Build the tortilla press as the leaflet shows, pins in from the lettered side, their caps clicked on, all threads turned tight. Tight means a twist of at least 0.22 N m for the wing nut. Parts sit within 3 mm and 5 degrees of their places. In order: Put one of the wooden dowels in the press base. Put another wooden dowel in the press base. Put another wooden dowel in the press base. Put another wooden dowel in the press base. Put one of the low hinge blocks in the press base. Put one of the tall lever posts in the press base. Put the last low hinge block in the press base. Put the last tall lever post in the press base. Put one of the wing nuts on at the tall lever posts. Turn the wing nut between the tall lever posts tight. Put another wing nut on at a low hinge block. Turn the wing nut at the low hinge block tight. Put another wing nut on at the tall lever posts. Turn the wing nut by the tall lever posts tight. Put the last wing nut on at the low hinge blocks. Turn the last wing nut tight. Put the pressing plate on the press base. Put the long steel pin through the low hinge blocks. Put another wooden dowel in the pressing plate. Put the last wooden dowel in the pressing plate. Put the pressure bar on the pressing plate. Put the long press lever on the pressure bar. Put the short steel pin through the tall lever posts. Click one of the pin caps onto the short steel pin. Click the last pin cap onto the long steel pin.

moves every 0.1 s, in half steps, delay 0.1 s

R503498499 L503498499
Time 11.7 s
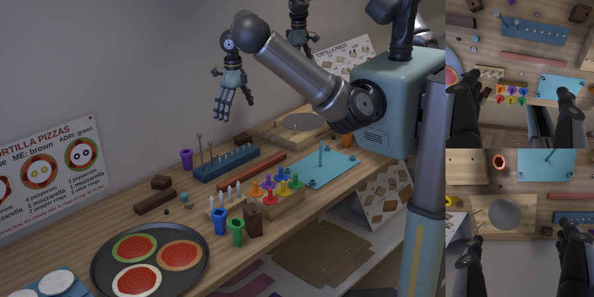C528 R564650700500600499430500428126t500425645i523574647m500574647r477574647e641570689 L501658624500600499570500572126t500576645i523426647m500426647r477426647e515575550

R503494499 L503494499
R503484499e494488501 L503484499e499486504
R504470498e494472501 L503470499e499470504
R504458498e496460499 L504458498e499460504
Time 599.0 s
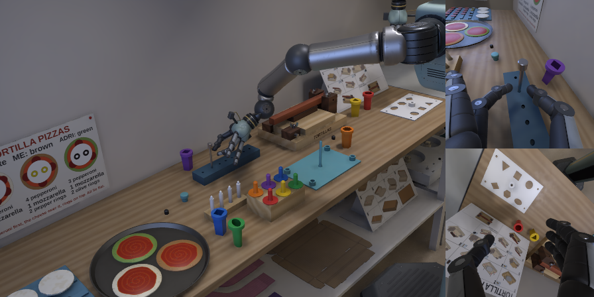C528 R678653762500600500486500401090t500446645i523553646m500553646r477553647e748568744 L482707644422550463457500590024t500521645i523402633m500480647r477399631e556618621

hold
hold
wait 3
L502498501
L503498502
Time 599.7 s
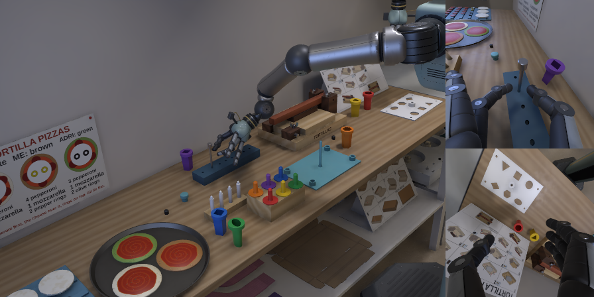C528 R678653762500600500486500401090t500446645i523553646m500553646r477553647e748568744 L482707644422550463457500590024t500521645i523402633m500480647r477399631e556618621

hold
hold
L499498497
L488502492
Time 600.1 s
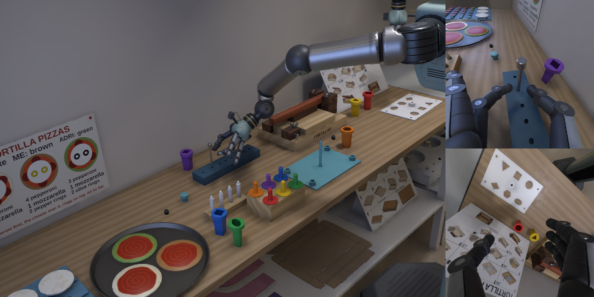C528 R678653762500600500486500401090t500446645i523553646m500553646r477553647e748568744 L482707644422550463457500590024t500521645i523402633m500480647r477399631e556618622

L476508486e502518494
L477508484e499518487
L482506488e500514490
L490504493
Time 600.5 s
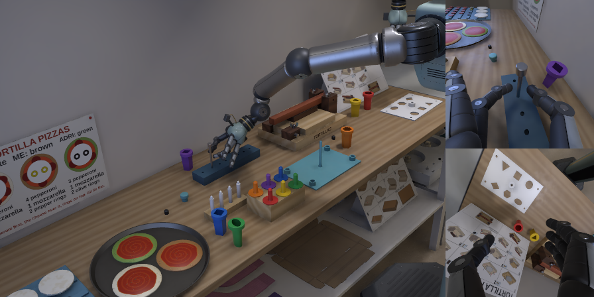C528 R678653762500600500486500401090t500446645i523553646m500553646r477553647e748568744 L477710642422550463457500590024t500521645i523402633m500480647r477399631e556621619

L496500495
L498498496
hold
hold
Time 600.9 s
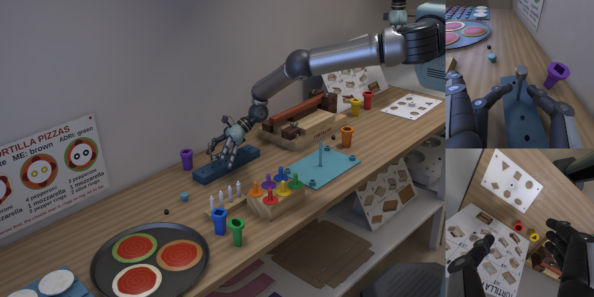C528 R678653762500600500486500401090t500446645i523553646m500553646r477553647e748568744 L476710641422550463457500590024t500521645i523402633m500480647r477399631e556621619

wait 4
L501500496
hold
hold
L501498496
hold
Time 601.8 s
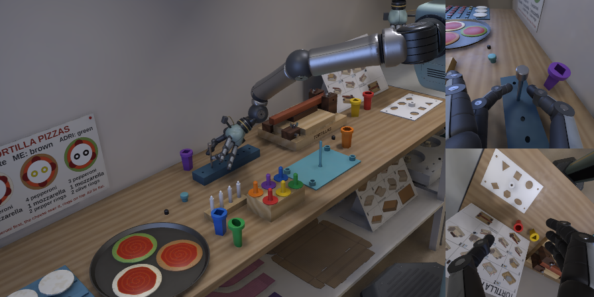C528 R678653762500600500486500401090t500446645i523553646m500553646r477553647e748568744 L476710641422550463457500590024t500521645i523402633m500480647r477399631e556621619

hold
Lt500499500m500502500r500498498
Lt500495500m500505500
Lm500505500
Lt500495500m500505500r500498498
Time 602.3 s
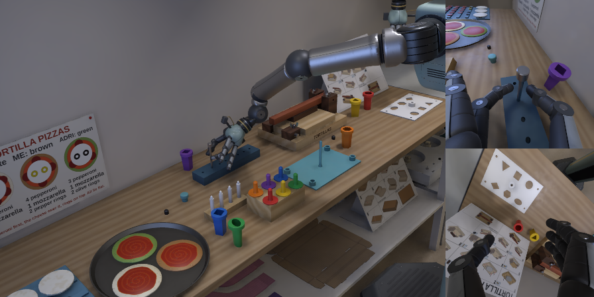C528 R678653762500600500486500401090t500446645i523553646m500553646r477553647e748568744 L476710641422550463457500590017t500518645i523402633m500484647r477399631e556621619

Lt500495500m500506500
Lt500495500m500505500
Lt500495500m500506500
Lt500495500m500506500
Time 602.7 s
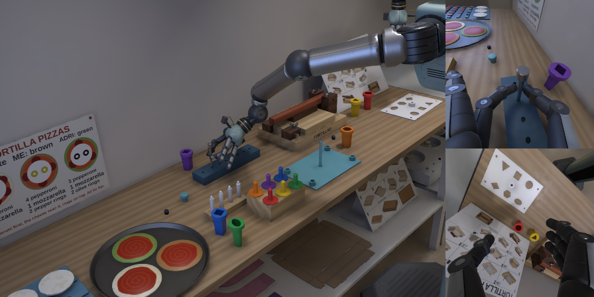C528 R678653762500600500486500401090t500446645i523553646m500553646r477553647e748568744 L476710641422550463457500590007t500513645i523402633m500489647r477400631e556621619

Lt500499500m500501499
Lt500497499i500496496m500507497r500498498
Lt500494497i500499499m500512494r500501501
Lt500491496i500502502m500515493r500505504
